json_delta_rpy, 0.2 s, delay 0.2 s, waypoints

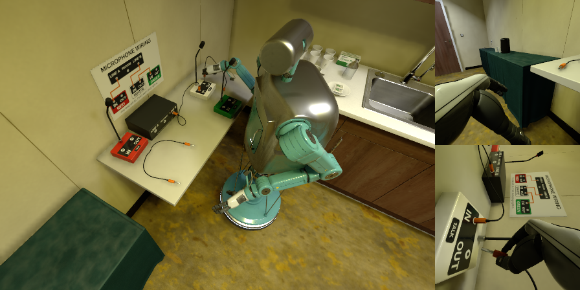R 350 -571 125, 49 -57 -66, 86 43 26, 4, tips 17 31 124, 16 56 126, 6 45 63. L 285 248 -26, 56 -32 -76, -63 -77 -14, 96, tips 15 12 123, 21 -106 124, 4 -106 125. Base. Camera 387 654 960, -8 -60 -80, -100 6 6

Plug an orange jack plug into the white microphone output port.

{"right": {"position": {"x": 2.8, "y": 0.1, "z": -23.2}, "rotation": {"roll": -10.3, "pitch": -0.2, "yaw": 3.5}, "grip": 0.00, "thumb": {"thumb_x": -0.4, "thumb_y": 9.2, "thumb_z": -2.3}, "index": {"index_x": 2.0, "index_y": -10.0, "index_z": -4.0}, "middle": {"middle_x": -0.1, "middle_y": -0.3, "middle_z": 0.1}}, "left": {"position": {"x": -0.3, "y": -0.1, "z": 0.4}, "rotation": {"roll": 0.2, "pitch": 0.0, "yaw": 0.1}, "index": {"index_x": 0.0, "index_y": 0.1, "index_z": 0.0}, "middle": {"middle_x": 0.0, "middle_y": 0.1, "middle_z": 0.0}}, "base": {"forward": 0.1, "left": 0.1, "turn_left": 0.0}}
